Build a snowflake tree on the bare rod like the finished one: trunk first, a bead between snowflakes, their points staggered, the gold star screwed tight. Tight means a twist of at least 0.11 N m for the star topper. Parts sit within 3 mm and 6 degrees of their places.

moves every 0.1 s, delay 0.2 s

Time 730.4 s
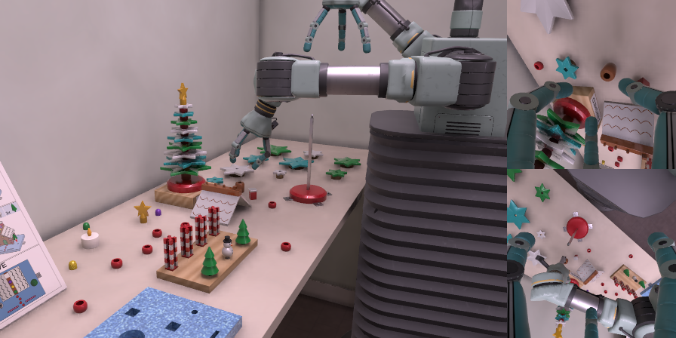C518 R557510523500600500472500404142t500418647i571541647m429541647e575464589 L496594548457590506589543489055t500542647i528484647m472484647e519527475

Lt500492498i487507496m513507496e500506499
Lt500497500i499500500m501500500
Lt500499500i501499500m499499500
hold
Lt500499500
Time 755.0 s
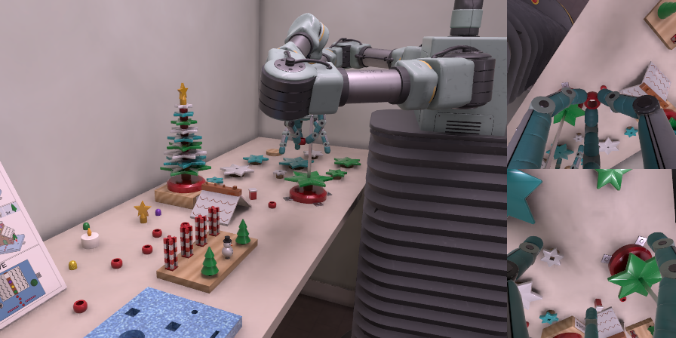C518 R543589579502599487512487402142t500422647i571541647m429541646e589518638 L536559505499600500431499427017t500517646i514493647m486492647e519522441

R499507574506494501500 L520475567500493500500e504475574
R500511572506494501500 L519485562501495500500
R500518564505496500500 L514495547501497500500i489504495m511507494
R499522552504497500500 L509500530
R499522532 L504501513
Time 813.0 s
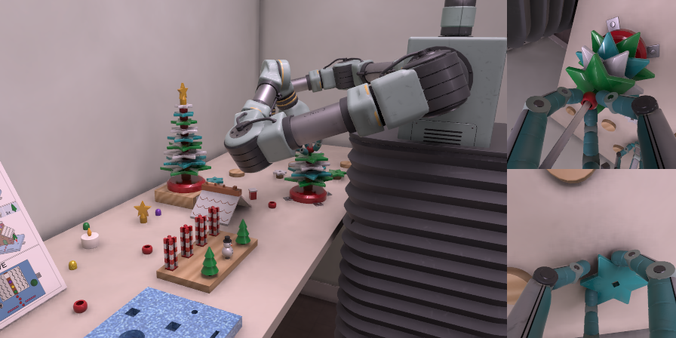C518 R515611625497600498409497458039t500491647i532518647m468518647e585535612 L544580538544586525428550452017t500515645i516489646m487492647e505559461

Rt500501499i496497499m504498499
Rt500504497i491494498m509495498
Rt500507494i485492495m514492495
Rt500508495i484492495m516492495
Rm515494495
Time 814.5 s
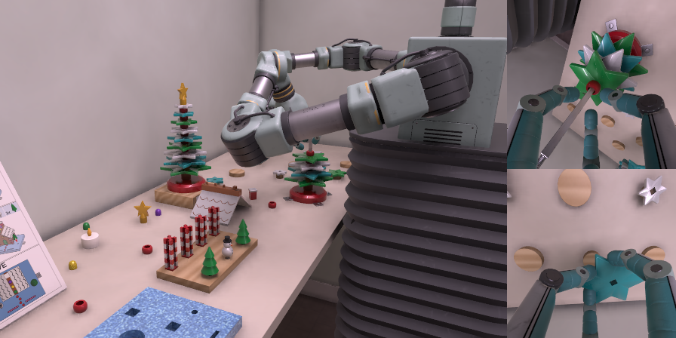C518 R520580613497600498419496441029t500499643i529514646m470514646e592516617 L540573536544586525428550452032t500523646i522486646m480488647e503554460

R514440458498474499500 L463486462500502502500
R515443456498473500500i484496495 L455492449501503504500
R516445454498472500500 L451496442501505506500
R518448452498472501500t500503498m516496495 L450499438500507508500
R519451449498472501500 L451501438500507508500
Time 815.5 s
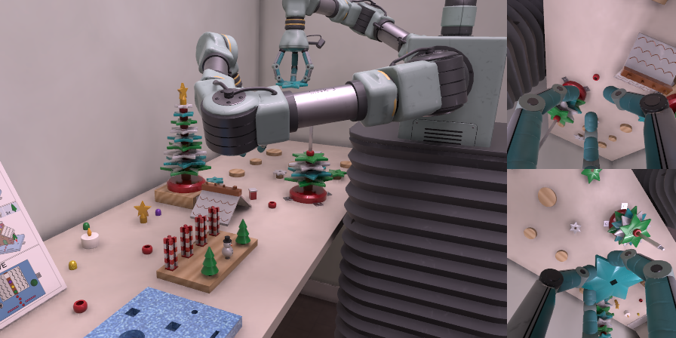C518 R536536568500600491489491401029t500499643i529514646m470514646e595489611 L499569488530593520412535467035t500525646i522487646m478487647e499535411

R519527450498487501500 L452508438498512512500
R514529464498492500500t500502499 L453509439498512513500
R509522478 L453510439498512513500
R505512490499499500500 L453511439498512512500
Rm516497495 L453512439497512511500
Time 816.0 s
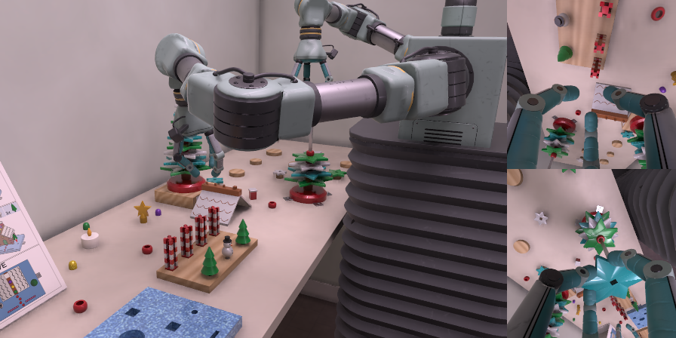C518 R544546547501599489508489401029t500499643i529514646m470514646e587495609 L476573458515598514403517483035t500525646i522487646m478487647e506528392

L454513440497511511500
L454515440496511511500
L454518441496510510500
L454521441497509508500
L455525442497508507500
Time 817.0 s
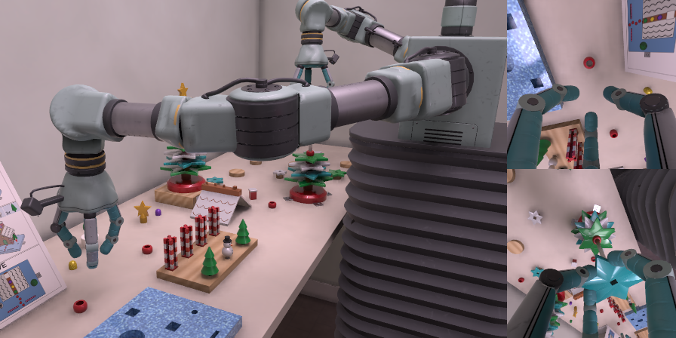C518 R544547546501599489508489401029t500499643i529514646m470514646e586496609 L434596403492600504401492512035t500525646i522487646m478487647e509532388

L498513499
hold
Ri483497494
hold
L502499501
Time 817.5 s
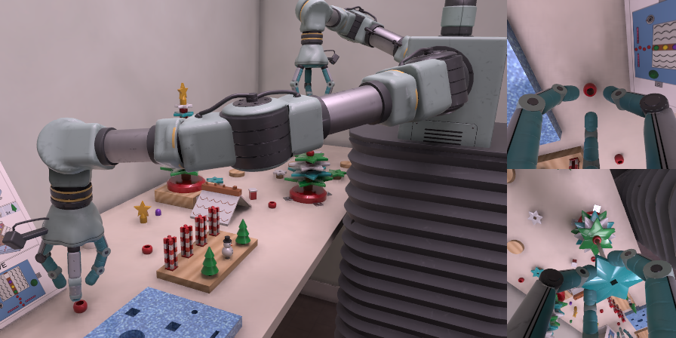C518 R545547547501599489508489401029t500499643i529514646m470515646e586496609 L432603400491599503401490513035t500525646i522487646m478487647e508536390

hold
Ri483497495
L502498502
R502500502 L503497503
hold
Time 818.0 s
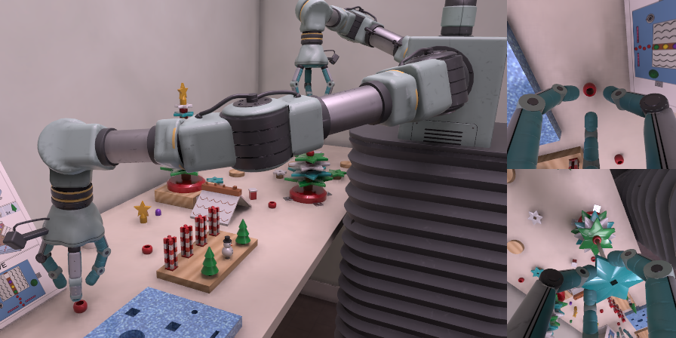C518 R544547546501599489508489401029t500499643i529514646m470515646e586496609 L432604401490599503401490513035t500525646i522487646m478487647e508536390

hold
L502498501
Rt500501500
hold
L502499501
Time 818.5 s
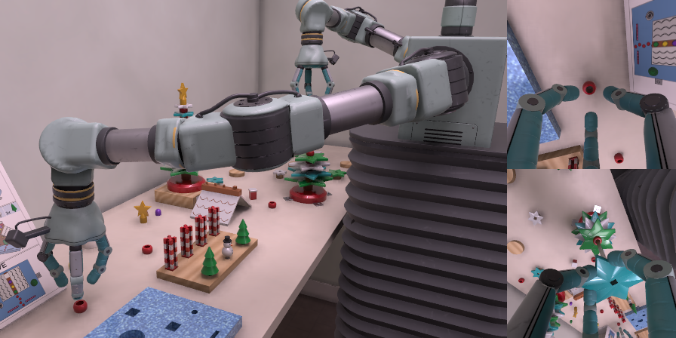C518 R545547547501599489508489401029t500499643i529514646m470515646e586496609 L432603401490599503401490513035t500525646i522487646m478487647e508536390

R502503501499500500500t500502499 L502501501
R502508502498501500500 L502504501
R503511502498501499500 L502510500
R503511502498501499500 L502515500
R502509501 L502516500
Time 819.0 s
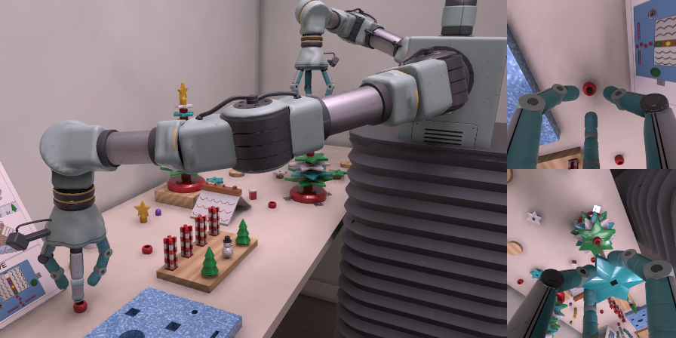C518 R545550547502599487507487401029t500499643i529514646m470515646e587498610 L432606401491600503401490513035t500525646i522487646m478487647e508537391

R502509501 L502514500
R502509500t500501499e499503500 L502510500500500501500
R502510500 L502506501
R502510500 L502503501
R501509501
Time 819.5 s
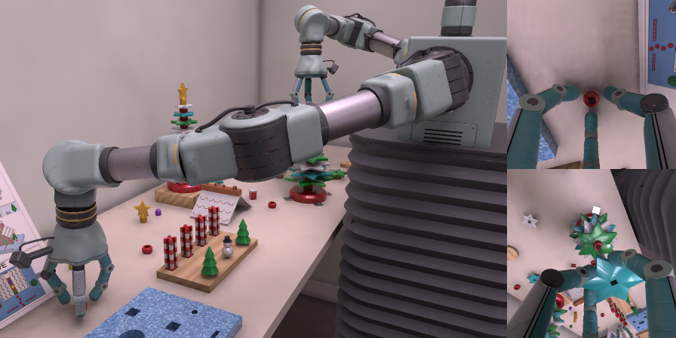C518 R545555547502599486507486401029t500499643i529514646m470515646e587501611 L432613401490599503401490513035t500525646i522487646m478487647e508541392

R501506501
hold
hold
hold
hold
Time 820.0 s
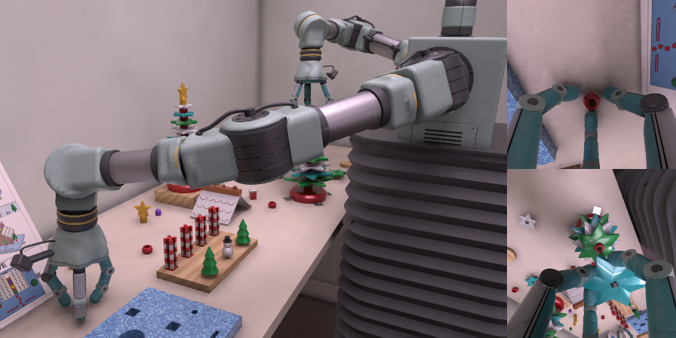C518 R545558547502599486507486401029t500498643i529514646m470515646e587503611 L432613401490599503401490513035t500525646i522487646m478487647e508541392

hold
L501497500
hold
L502497501
hold
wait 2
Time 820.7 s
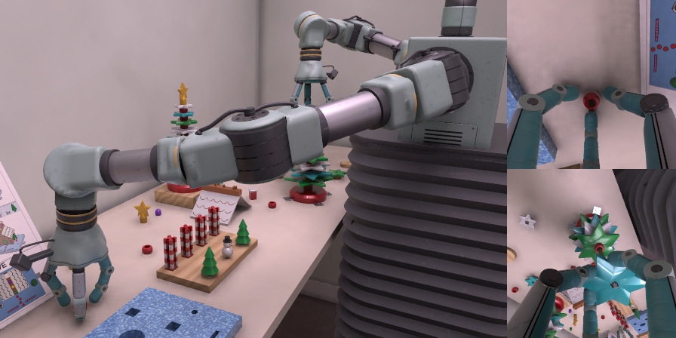C518 R545558547502599486507486401029t500498643i529514646m470515646e587503611 L432613401490599503401490513035t500525646i522487646m478487647e508541392

R502496500
R502492500
R502487500
R501484500t500501500
R501483500m518497494
R501485500
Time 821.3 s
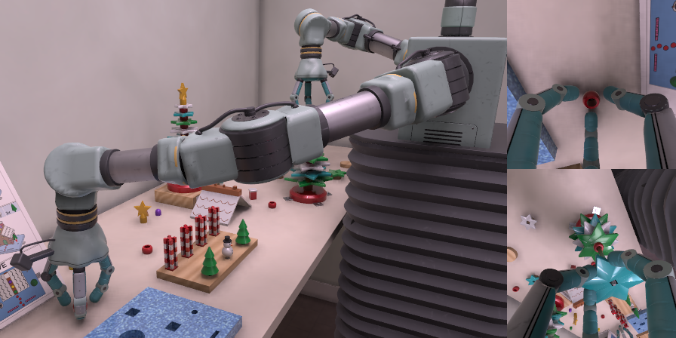C518 R545555547502599486507486401029t500499643i529514646m470515646e587501611 L432613401490599503401490513035t500525646i522487646m478487647e508541392

R502491500
hold
R502498501m517497495
hold
hold
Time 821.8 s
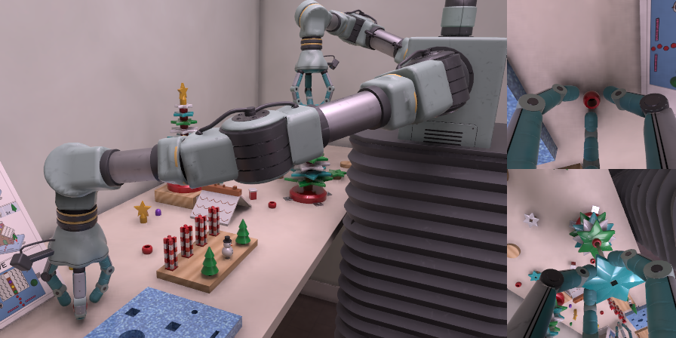C518 R545551547502599486507486401029t500499643i529514646m470515646e587498610 L432613401490599503401490513035t500525646i522487646m478487647e508541392

R501502500502500500500
R500505500504500501500m518497494
R501507499504500501500
R501507500
R502509500
R502510501
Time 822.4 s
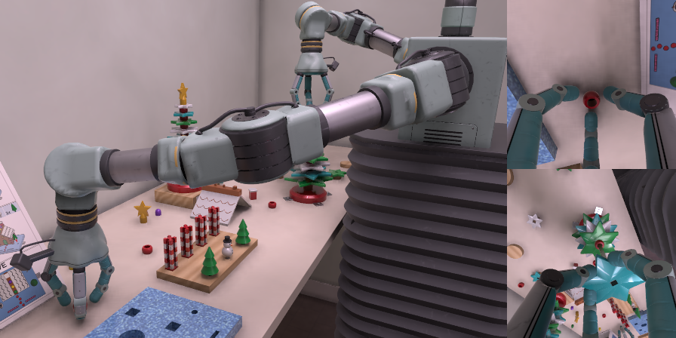C518 R545553547501600491507490401029t500499643i529514646m470515646e586498609 L432613401490599503401490513035t500525646i522487646m478487647e508541392

R502511501
R501510500
R501507500
Rm517498495
hold
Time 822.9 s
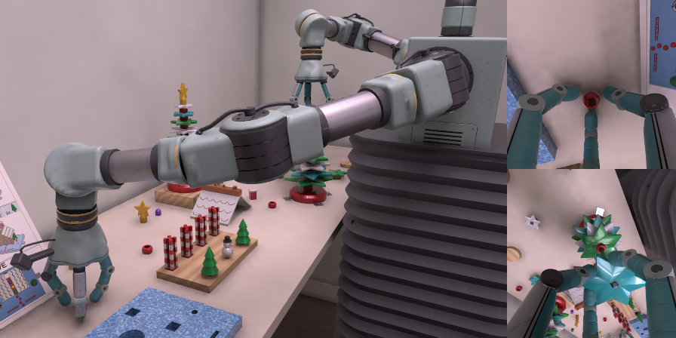C518 R545558547501600490507490401029t500498643i529514646m470515646e585501610 L432613401490599503401490513035t500525646i522487646m478487647e508541392

hold
R502505501498500500500 Lt500497500i497502500m504503499
R502513501497500500500 Lt500496500i496502500
R502526501495500499500 Lt500496500i496502500m504503500
R501535502494500500500 Lt500496500i496502500m504502500
R501540501495500500500 Lt500496500i496502500m504502500
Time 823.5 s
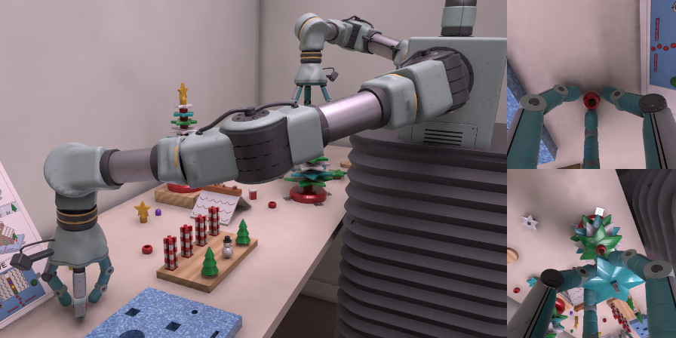C518 R545562547502599488507488401029t500499643i529514646m470515646e586506612 L432613401490599503401490513029t500522646i520489646m481489646e508541392

R502539501 Lt500496500i496502500m504503500
R502531500 Lt500496500i496503500m504503500
R502521500 Lt500498500i496503500m504503500
Lt500498499i497502498m504502498
R502503501 Lt500494497i493504495m508504495
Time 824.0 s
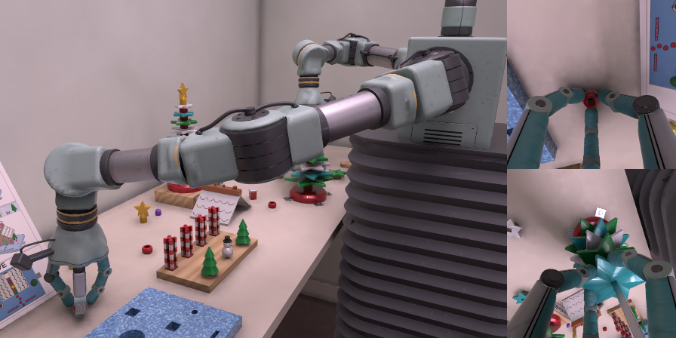C518 R545579547502598483507483402029t500499643i529514646m470515646e586518614 L432613401490599503401490513019t500518647i516491647m485491647e508541392

Lt500491495i489506493m511506493
Lt500492496
Li490506495m509505495
Ri487496496m513496496 L502496501
R501497501i495499499m505499499 L502487501
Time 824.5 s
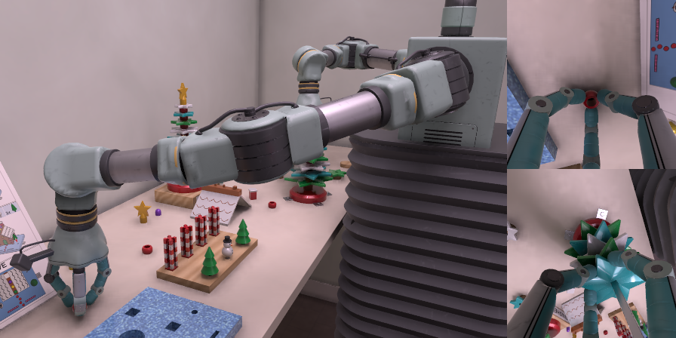C518 R545581547502599483507483402029t500499643i529514646m470515646e586518614 L432613401490599503401490513017t500517646i515491646m486492646e508541392

R501496501t500499500i501500500m499500500 L503475502
R501493502t500497500i502501500m498501500 L510461510500502500500
R502489502t500496500i502502500m498502500 L519451520500505500500
R502482503t500495501i503502500m497502500 L530448533499510499500
R502478507t500478502i509507500m491507500 L539450542499515499500
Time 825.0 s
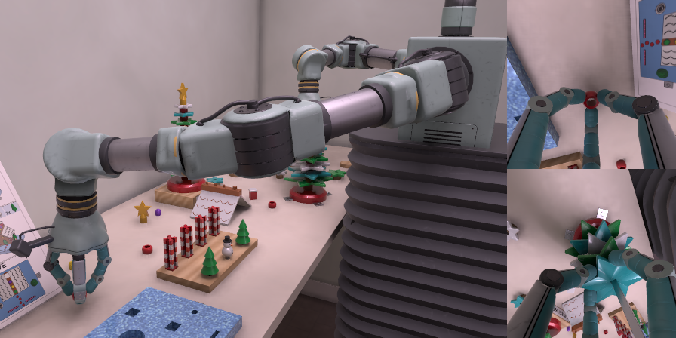C518 R545579548502599483507483402033t500497643i531515646m468516646e587517614 L434603403490599504402490514017t500517646i515492646m486492646e510535386

R502479520500501500500t500466503i516511500m484511500 L544456550499519499500
R505483537501503499500t500463502i521514500m478514500 L547461553499522499500
R509492556502506499500t500464501i523515500m476515500 L548465556499524498500
R514500570503510499500t500468500i524515500m477514500e549496518 L549467557498526498500
R517508578504513499500t500472500i518511500m484510500e553499517 L550469558499528498500
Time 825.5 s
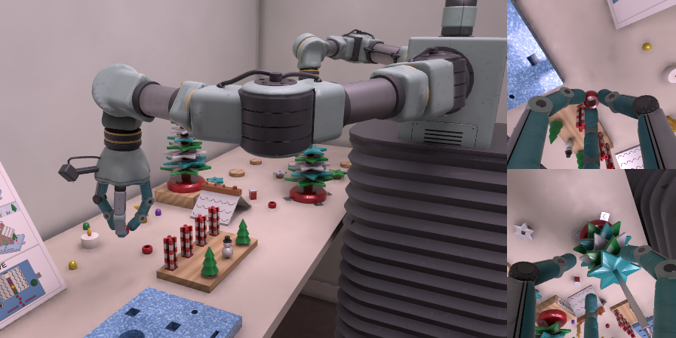C518 R545571557502599484505484401088t500459647i550528647m449529647e596512618 L452582425491600504409490541017t500517646i515492646m486492646e514526380

R518512579505515499500t500475500 L550471558499530498500
R518517578506517498500t500485500 L550473558499532497500
R519519577506519498500t500492499 L550474558499533498500
R519522577506519499500 L550475558500535498500
R519524576506519499500 L550476558500535498500
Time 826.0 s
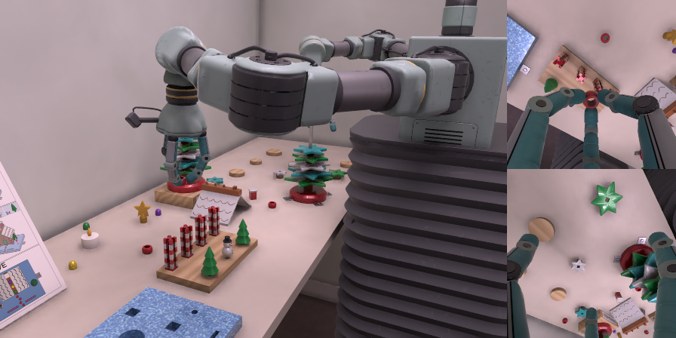C518 R552576593501599489481490402142t500419647i571541647m429541647e619514625 L474569452496600504438494578017t500517646i515491646m487492646e508520389

R519528575506517500500 L550477558500535498500m508507496
R518530572506515500500 L550479558501535498500
R516534565505513500500 L551480557501534498500
R514535555504510500500 L551481557502532498500
R509531536503506500500 L551481557502530498500
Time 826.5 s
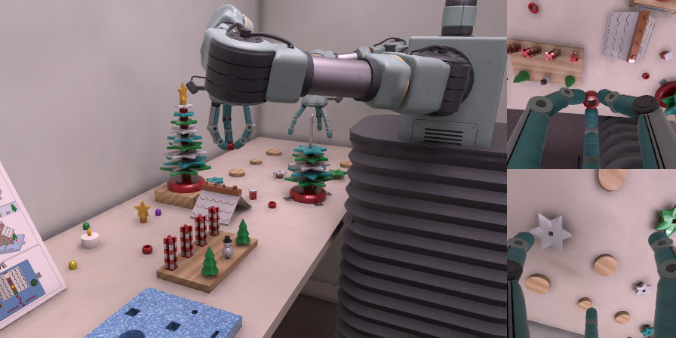C518 R560589629500600497455498411142t500418646i571541647m429541647e630521626 L497559480501600505490495599017t500517646i514491646m486492646e499513410

R505523519 L550482558502528499500e494490570
R501512505 L551484557502526499500i492506496m509506495
L551486557502524499500
L551488557502522499500
R500498498 L551489557502520499500
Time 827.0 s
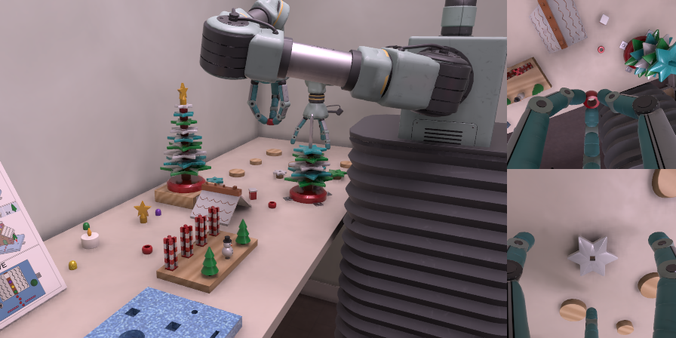C518 R563601643501600500448500414142t500418646i571541647m429541647e629525626 L520551508505600506536493593017t500517646i514491646m486492646e496507443

L548493554503516499500
L543497547502512499500e520502558
L531500534e516505542
L520502521501503500500e512504528
L509501509
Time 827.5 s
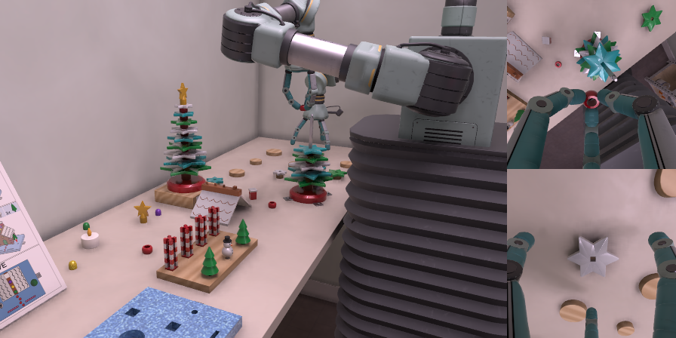C518 R563601643500600500448500414142t500418646i571541647m429541647e629525626 L542548534508600506560491580017t500517646i514491646m486492646e504505473

L504500502501500500500
hold
hold
hold
hold
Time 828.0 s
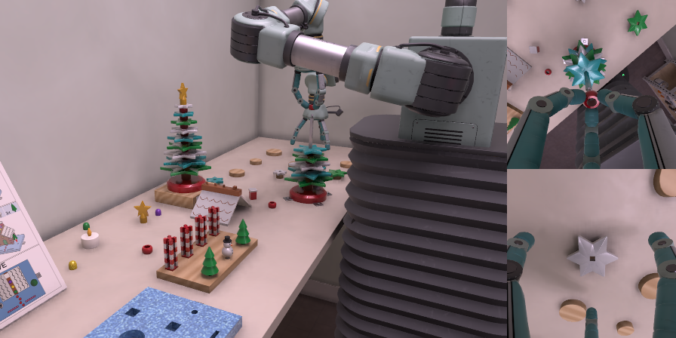C518 R562601643500600500449500414142t500418646i571541647m429541647e629525626 L545549539508599507561490579017t500517646i514491646m486492646e505505476

hold
R500498498 L500500497i492507496m509505495
R500497497 L499500496
hold
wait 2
Rt500501501i499499500
